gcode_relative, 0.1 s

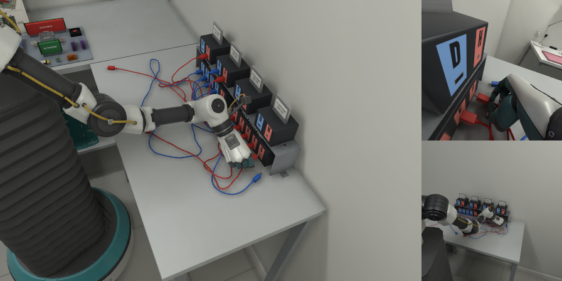R 486 -585 12, 34 -20 -92, -40 -91 5, 0, tips 17 35 107, 19 51 108, 6 45 63, -10 43 56, -22 42 51. Base. Camera -85 -905 825, 51 43 -75, 69 -72 6

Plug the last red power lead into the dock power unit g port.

G91 G1 X1.9 Y-0.7 Z-0.3 A0.0 B0.0 C0.0 S0.2
